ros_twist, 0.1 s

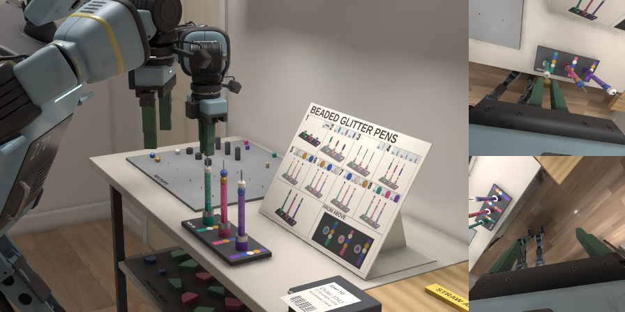R 424 -288 1133, 0 0 -100, 0 -100 0, 110. L 454 69 998, 0 -1 -100, 57 -82 1, 15. Base. Camera 688 -1443 1454, -11 95 -30, 99 11 0

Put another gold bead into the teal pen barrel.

right_twist: {linear: {x: 0.000, y: 0.000, z: 0.000}, angular: {x: 0.00, y: 0.00, z: 0.00}}
right_gripper: {position: 0.110}
left_twist: {linear: {x: -0.001, y: -0.002, z: -0.083}, angular: {x: 0.00, y: 0.00, z: 0.00}}
left_gripper: {position: 0.012}
cmd_vel: {linear: {x: 0.000, y: 0.000}, angular: {z: 0.00}}
